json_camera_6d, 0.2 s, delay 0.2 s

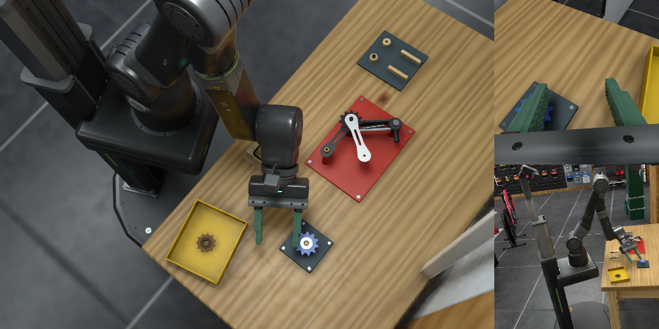R 58 143 1053, -1 95 31, -99 -5 11, 60. Camera 1109, -9 -34 -94
{"arm": {"position": [0.058, 0.143, 1.053], "rotation": [-0.122, 0.302, -0.946, -0.992, -0.051, 0.112], "gripper": 0.060}}

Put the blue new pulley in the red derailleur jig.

{"arm": {"position": [0.113, 0.148, 1.055], "rotation": [-0.029, 0.268, -0.963, -0.992, 0.108, 0.060], "gripper": 0.060}}
